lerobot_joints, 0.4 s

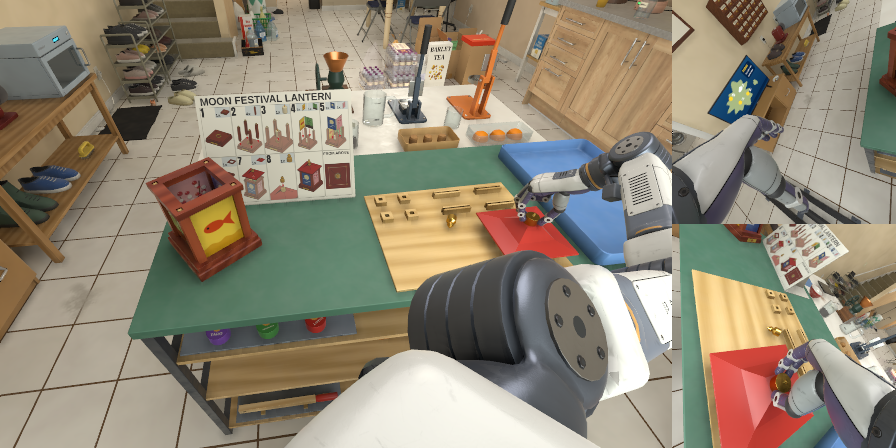R joints 127 133 -93 56 92 -87 -76, 50 -792 101, 0 0 -100, 100 -3 0, 22, tips 15 27 124, 25 64 126, 6 65 125, -10 41 58, -21 40 52. L joints 81 25 -68 101 50 -96 65, 594 52 274, 0 0 -100, -100 0 0, 96, tips 15 12 123, 21 -106 124, 4 -106 125, -13 -107 122, -28 -104 102. Torso joints 725. Base. Head -54 44. Camera 98 -67 621, 42 -58 -70, -81 -58 0
{"right_j1.pos": 126.7, "right_j2.pos": 132.9, "right_j3.pos": -92.8, "right_j4.pos": 55.8, "right_j5.pos": 91.6, "right_j6.pos": -86.6, "right_j7.pos": -76.0, "right_grip.pos": 23, "right_thumb_x.pos": 15.0, "right_thumb_y.pos": 27.3, "right_thumb_z.pos": 124.0, "right_index_x.pos": 24.5, "right_index_y.pos": 63.5, "right_index_z.pos": 125.6, "right_middle_x.pos": 6.1, "right_middle_y.pos": 65.3, "right_middle_z.pos": 124.8, "right_ring_x.pos": -9.6, "right_ring_y.pos": 40.8, "right_ring_z.pos": 57.6, "right_little_x.pos": -21.2, "right_little_y.pos": 39.9, "right_little_z.pos": 52.5, "left_j1.pos": 81.3, "left_j2.pos": 24.9, "left_j3.pos": -68.1, "left_j4.pos": 100.6, "left_j5.pos": 49.8, "left_j6.pos": -95.8, "left_j7.pos": 65.5, "left_grip.pos": 100, "left_thumb_x.pos": 15.0, "left_thumb_y.pos": 12.0, "left_thumb_z.pos": 123.1, "left_index_x.pos": 21.1, "left_index_y.pos": -105.6, "left_index_z.pos": 124.2, "left_middle_x.pos": 4.0, "left_middle_y.pos": -106.2, "left_middle_z.pos": 125.3, "left_ring_x.pos": -12.6, "left_ring_y.pos": -106.9, "left_ring_z.pos": 121.5, "left_little_x.pos": -28.1, "left_little_y.pos": -104.4, "left_little_z.pos": 102.2, "t1.pos": 725.3, "forward.pos": 0.0, "left.pos": 0.0, "turn_left.pos": 0.0, "pan.pos": -54.3, "tilt.pos": 44.0}

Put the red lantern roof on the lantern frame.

{"right_j1.pos": 126.5, "right_j2.pos": 134.8, "right_j3.pos": -93.1, "right_j4.pos": 65.9, "right_j5.pos": 91.8, "right_j6.pos": -87.0, "right_j7.pos": -69.3, "right_grip.pos": 8, "right_thumb_x.pos": 16.9, "right_thumb_y.pos": 46.1, "right_thumb_z.pos": 118.2, "right_index_x.pos": 22.6, "right_index_y.pos": 53.1, "right_index_z.pos": 122.5, "right_middle_x.pos": 5.5, "right_middle_y.pos": 57.2, "right_middle_z.pos": 121.4, "right_ring_x.pos": -10.6, "right_ring_y.pos": 41.8, "right_ring_z.pos": 56.6, "right_little_x.pos": -21.2, "right_little_y.pos": 40.9, "right_little_z.pos": 51.5, "left_j1.pos": 81.2, "left_j2.pos": 25.0, "left_j3.pos": -68.1, "left_j4.pos": 100.6, "left_j5.pos": 49.8, "left_j6.pos": -95.7, "left_j7.pos": 65.4, "left_grip.pos": 100, "left_thumb_x.pos": 15.0, "left_thumb_y.pos": 12.0, "left_thumb_z.pos": 123.1, "left_index_x.pos": 21.1, "left_index_y.pos": -105.6, "left_index_z.pos": 124.2, "left_middle_x.pos": 4.0, "left_middle_y.pos": -106.2, "left_middle_z.pos": 125.3, "left_ring_x.pos": -12.6, "left_ring_y.pos": -106.9, "left_ring_z.pos": 121.5, "left_little_x.pos": -28.1, "left_little_y.pos": -104.4, "left_little_z.pos": 102.2, "t1.pos": 725.4, "forward.pos": 0.0, "left.pos": 0.1, "turn_left.pos": 0.0, "pan.pos": -54.2, "tilt.pos": 44.0}
